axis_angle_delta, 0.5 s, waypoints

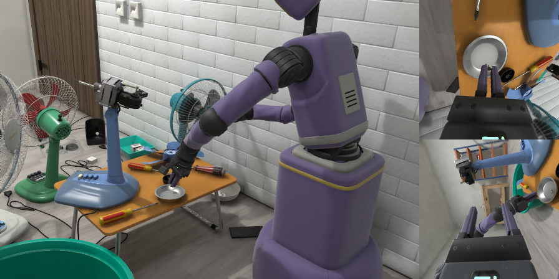R 482 73 520, 30 95 0, 0 0 -100, 46. L 443 281 335, 38 13 -91, 92 -1 39, 6. Camera -560 1122 1053, 65 -66 -39, -70 -71 3

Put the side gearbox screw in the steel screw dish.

right position: 0.0 0.0 0.0
left position: 0.1 0.0 -3.3; gripper: 0.0
